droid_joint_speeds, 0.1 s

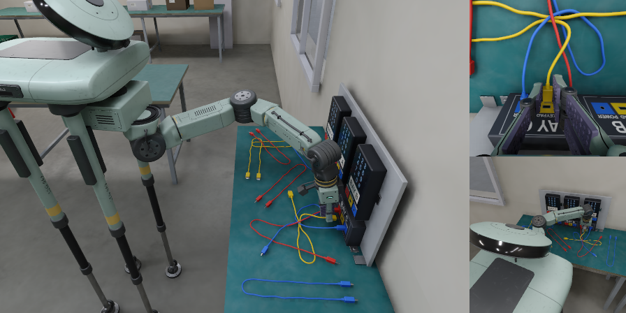R joints -34 101 93 85 -91 -82 -59, 847 -75 56, 21 3 -98, -15 99 0, 15. Torso joints 617. Base. Camera 673 -767 777, -15 79 -59, 99 17 -2

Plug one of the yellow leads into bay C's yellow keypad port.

[0.06, -0.02, 0.00, -0.12, 0.01, -0.01, 0.06, 1.00, 0.000, 0.000, 0.000, 0.00]
